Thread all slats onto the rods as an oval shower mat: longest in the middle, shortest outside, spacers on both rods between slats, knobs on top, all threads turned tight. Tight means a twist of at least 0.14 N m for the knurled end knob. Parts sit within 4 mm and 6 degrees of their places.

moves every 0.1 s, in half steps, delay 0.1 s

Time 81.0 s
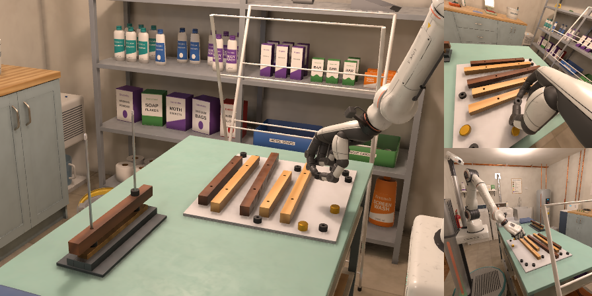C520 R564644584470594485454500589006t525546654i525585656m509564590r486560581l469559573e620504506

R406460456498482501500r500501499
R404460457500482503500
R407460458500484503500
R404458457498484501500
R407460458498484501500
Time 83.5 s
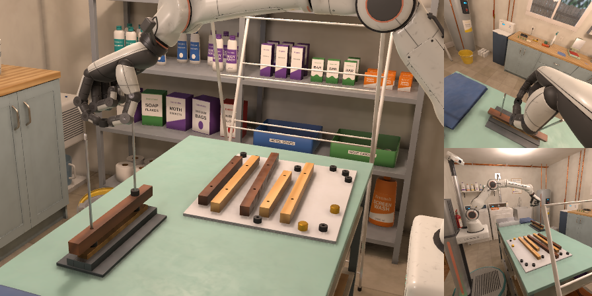C520 R436591526491594468405501532006t525546654i525585656m509564589r486561580l468559573e573521503

R480488490
R494496499500500503500t501506498m500500499
Ri501495498
R504498502t501503499i500497499l501500500
Rm500500502r500500501l501500501
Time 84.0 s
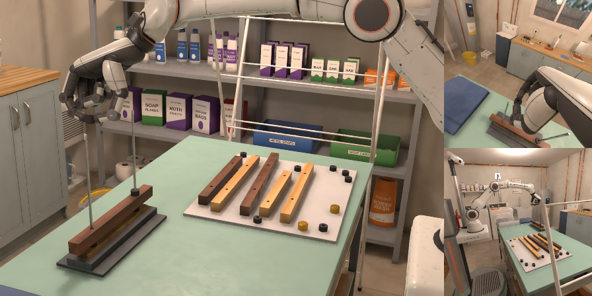C520 R431589524490594467404501529006t525546654i525585656m509564589r486561580l468559573e567526503

Rm500499503r500499501l501499501
Rr500499502l501499502
hold
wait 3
R504496502
hold
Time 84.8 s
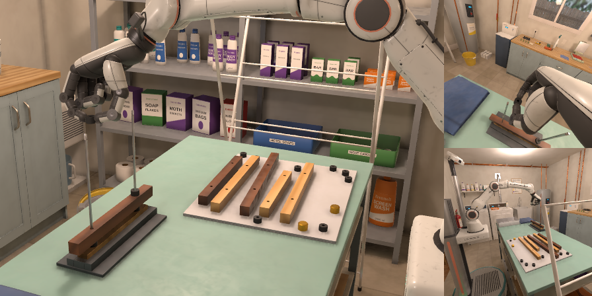C520 R432589524490594467404500530006t525546654i525585657m509563591r486560582l469558575e568526503

hold
hold
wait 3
R498502484
R493508468
R494514466i501496498m500500501
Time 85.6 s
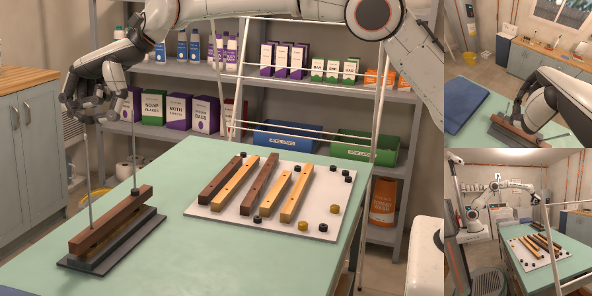C520 R431590522490594467404500529006t525546654i525585657m509563591r486560582l469558575e568526503

R499516478
R500516490
R500514497t500503499
R503508500
hold
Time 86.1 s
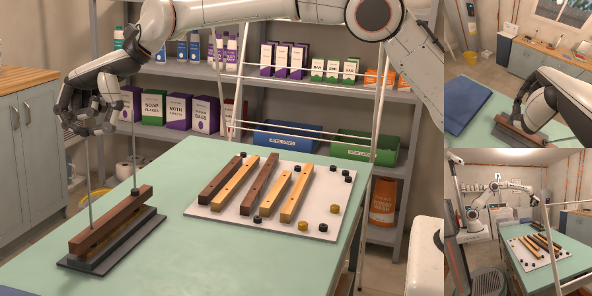C520 R430594518490594467404500529006t525546654i525585657m509563592r486560582l469558575e567526501

hold
hold
R503518500
R501544502
R501572502
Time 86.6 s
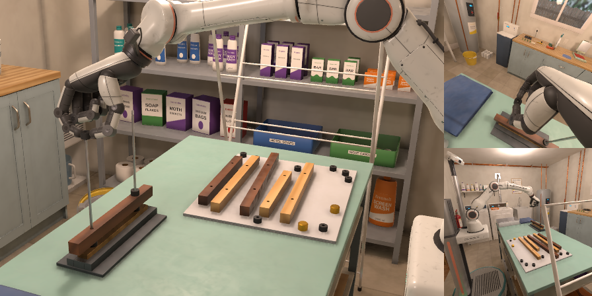C520 R430597518490594467404500529006t525546655i525585657m509563592r486560582l469558575e567526501

R503586500
R503600500t501505499i501495498m500500499r500500499l501500499
R503604500m500501498r500501498
R503606500t501506498i501494497l500501498
R503602500t500507498i501493497m500501498
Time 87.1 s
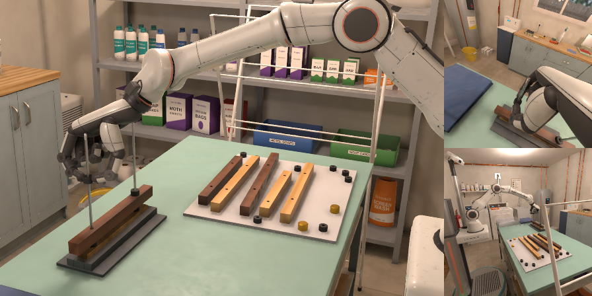C520 R430623518491594467404501529006t526546655i526585657m509564591r486561581l469558574e563530502

R503598500t500507497r499501499
R503588500i501493497
R503566500
R503542500r500500499
R501518502
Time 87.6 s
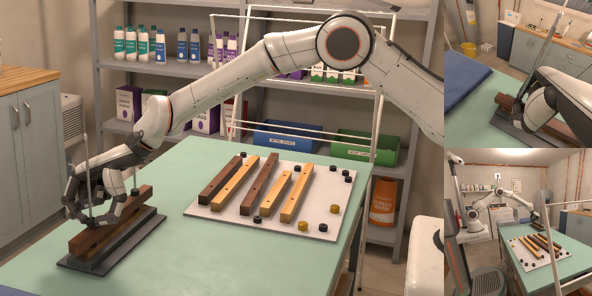C520 R430647518491594467404501529006t525547655i525584656m509564589r485561580l468559573e556539504

Rt500506498i501494497
Rt500505499m500500499
Rt500505498
R503500500t500504499i501495498
Rt500502499i500498499m500500501
Rt500499500i500501500
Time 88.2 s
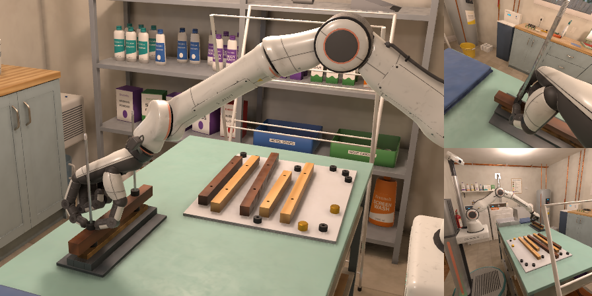C520 R430648518490594467404500529007t525546654i525585656m509564589r485561579l468559572e556540505

Ri500501500
Rt500498500i500502500
Rt500497500i500502500
R502496503t499493501i499507500m500499502r500499502l500499502
R506484511t499491502i499507500m500499507r500500505l500500504
R510470523t498493501m500497510r500498505l500499505
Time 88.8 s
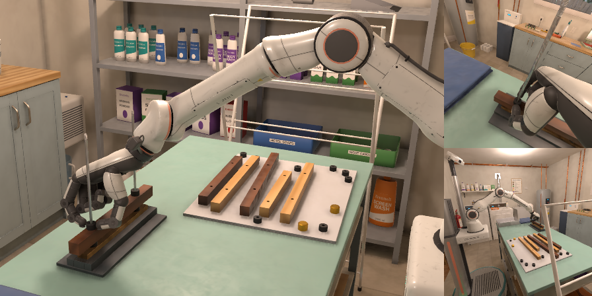C520 R430648518490594467404500529015t525541655i525591656m509564591r486560581l468559573e556540505

R516458538t499499500m499498510r501495506l502497508
R526458543t500502499m499500508r500497506
R537458525r500500503l501500503
R546464500501500502500r500500503l500500503
R543474487m500500501r500500503
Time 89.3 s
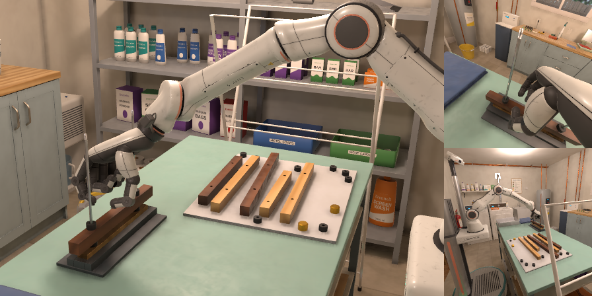C520 R436638526489594467404500530018t524538654i524594657m509562604r486557589l469556582e561534507

R533490487m500500501r500500503
R520498493499498496500r500500503l501500501
R508500497
hold
hold
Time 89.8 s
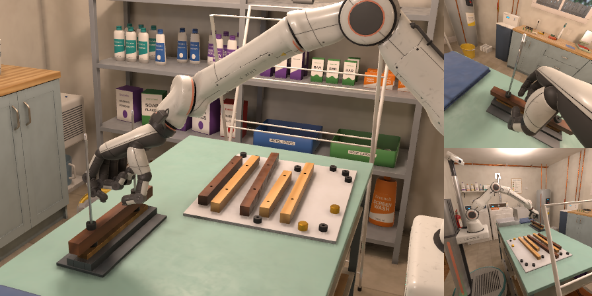C520 R442636524490594468404500529018t524539654i524595657m509562605r486557594l470556585e566528505

hold
Rt500497505i500504506m500500506
Rt500482518i497522519m499502528
Rt499463522i504540521m498531559
Rt498455513i507540511m497576561
Rt498468503i506525501m499572538
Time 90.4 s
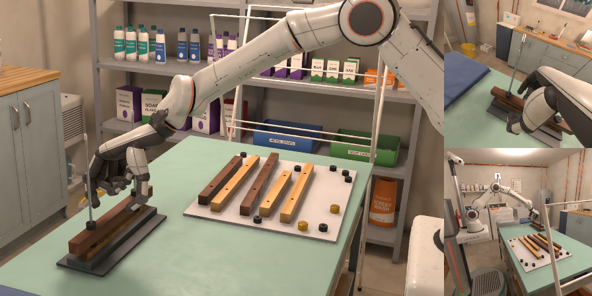C520 R442636524490594467404500529054t524518673i523621677m507567641r486557594l470556585e566528505

Rt498485498i506508499m503545509
Rt499494498i505505498m503521500
Ri503504499
Ri501504499
Rt500502501i500499501m500499500
